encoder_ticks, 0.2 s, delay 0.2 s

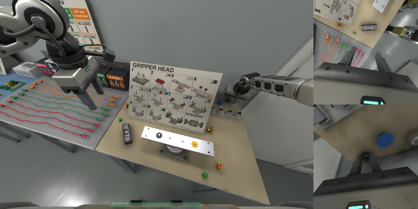R joints 80 46 -113 51 -89 46 -144, 587 -465 874, 31 -15 -94, 43 90 0, 25. L joints 93 55 -77 122 -80 102 -21, 361 200 1112, 0 0 -100, -100 -1 0, 59. Torso joints 488. Base. Head 0 49. Camera 118 0 1358, 66 0 -75, 0 -100 0
2962,2576,762,2628,1037,2566,410,25,3112,2669,1167,3431,1134,3207,1805,59,488,0,0,2048,2048,2603

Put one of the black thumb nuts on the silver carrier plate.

3017,2615,750,2715,1000,2600,461,15,3112,2669,1167,3432,1135,3207,1805,59,488,0,0,2048,2048,2602
